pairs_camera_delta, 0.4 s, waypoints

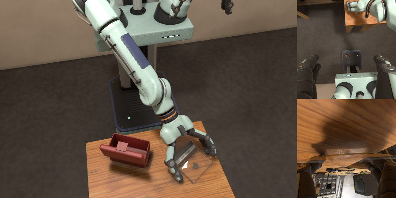R 155 213 792, 48 85 21, 79 -53 32, 118, tips 0 -72 177, 15 69 178, -15 69 178. L 168 -288 759, 1 64 77, -98 17 -13, 152, tips 0 92 177, 15 -91 178, -15 -91 178. Camera 1673, -1 -64 -77

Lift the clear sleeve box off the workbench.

R: position x=+1 y=-1 z=+1 grip=+1 thumb thumb_x=+0 thumb_y=+1 thumb_z=+0 index index_x=+0 index_y=+1 index_z=+0 middle middle_x=+0 middle_y=+1 middle_z=+0 | L: position x=+0 y=+0 z=+0
